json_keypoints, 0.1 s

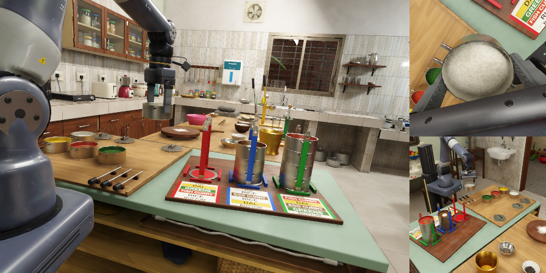R 478 -145 229, 0 1 -100, -74 -67 0, 95. Base. Camera -279 -328 316, 98 3 -22, 5 -99 9
{"arm": {"points": [478.1, -145.5, 349.4, 520.4, -106.0, 229.6, 434.9, -183.2, 229.3]}, "base": [0.0, 0.0, 0.000]}

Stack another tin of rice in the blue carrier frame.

{"arm": {"points": [478.8, -197.2, 362.8, 516.3, -161.5, 242.8, 440.7, -232.4, 242.8]}, "base": [0.0, -0.1, 0.000]}
